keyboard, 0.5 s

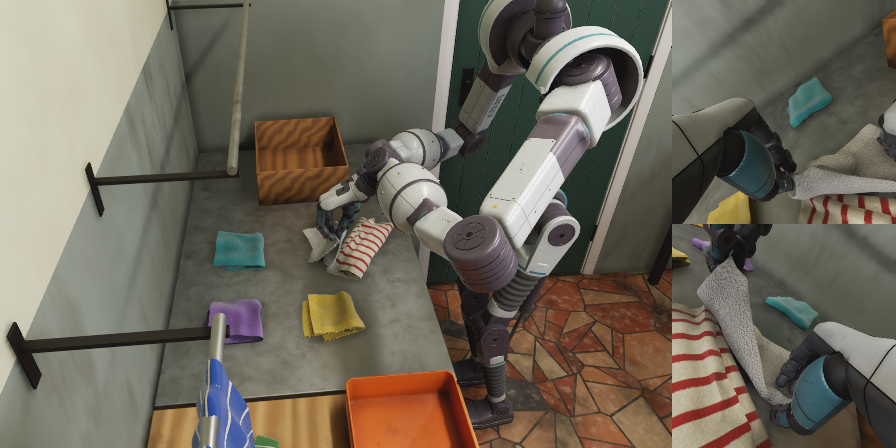R 0 1088 1439, -13 99 -3, -96 -13 -26, 25, tips 21 33 154, 30 78 155, 6 78 155. L -16 984 1268, -10 100 -2, 99 10 11, 0, tips 18 -43 154, 31 -61 155, 6 -62 155. Base. Camera 1913, 0 60 80, 100 1 0

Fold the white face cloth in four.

R> x19 thumb -1 4 0 index 0 -9 0 middle 0 -7 0
